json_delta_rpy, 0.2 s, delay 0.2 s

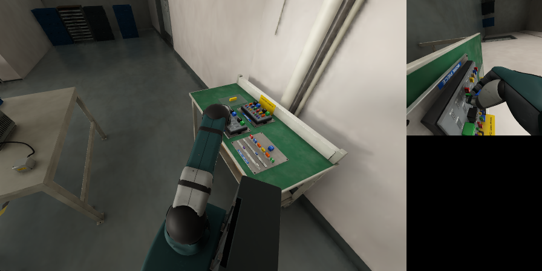R 112 -764 878, -43 -51 -75, 69 -72 9, 0, tips 16 40 125, 16 56 125, 6 45 63. Base. Head -68 46. Camera -30 98 1618, 26 -64 -72, -93 -38 0

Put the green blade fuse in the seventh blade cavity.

{"arm": {"position": {"x": -1.0, "y": -0.1, "z": -1.8}, "rotation": {"roll": 0.2, "pitch": 0.9, "yaw": 0.2}}}
